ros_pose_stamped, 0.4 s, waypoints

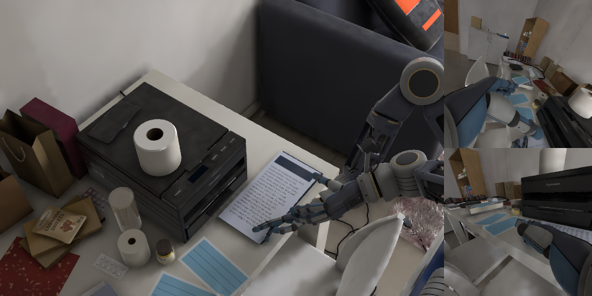R 582 169 26, -18 79 -58, 95 29 9, 37, tips 43 73 64, 22 119 84, 4 126 88, -14 89 102. L 542 167 290, 92 8 -39, 13 -99 9, 81, tips 13 10 103, 18 -89 104, 3 -89 105, -11 -90 102. Camera 235 742 1196, 44 -48 -76, -77 -63 -5
right_pose: {position: {x: 0.5823, y: 0.1685, z: 0.0258}, orientation: {x: -0.514, y: -0.726, z: -0.303, w: 0.341}}
right_gripper: {position: 0.0371}
right_thumb: {thumb_x: 0.0433, thumb_y: 0.0729, thumb_z: 0.0645}
right_index: {index_x: 0.0220, index_y: 0.1188, index_z: 0.0836}
right_middle: {middle_x: 0.0037, middle_y: 0.1264, middle_z: 0.0883}
right_ring: {ring_x: -0.0138, ring_y: 0.0890, ring_z: 0.1023}
left_pose: {position: {x: 0.5415, y: 0.1665, z: 0.2895}, orientation: {x: 0.829, y: 0.079, z: 0.553, w: 0.002}}
left_gripper: {position: 0.0806}
left_thumb: {thumb_x: 0.0126, thumb_y: 0.0103, thumb_z: 0.1033}
left_index: {index_x: 0.0178, index_y: -0.0890, index_z: 0.1043}
left_middle: {middle_x: 0.0034, middle_y: -0.0895, middle_z: 0.1053}
left_ring: {ring_x: -0.0106, ring_y: -0.0901, ring_z: 0.1021}

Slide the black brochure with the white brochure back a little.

right_pose: {position: {x: 0.5760, y: 0.1682, z: 0.0500}, orientation: {x: -0.514, y: -0.726, z: -0.302, w: 0.342}}
right_gripper: {position: 0.0373}
right_thumb: {thumb_x: 0.0431, thumb_y: 0.0728, thumb_z: 0.0641}
right_index: {index_x: 0.0221, index_y: 0.1187, index_z: 0.0837}
right_ring: {ring_x: -0.0115, ring_y: 0.0891, ring_z: 0.1011}
left_pose: {position: {x: 0.5417, y: 0.1662, z: 0.2907}, orientation: {x: 0.829, y: 0.079, z: 0.554, w: 0.002}}
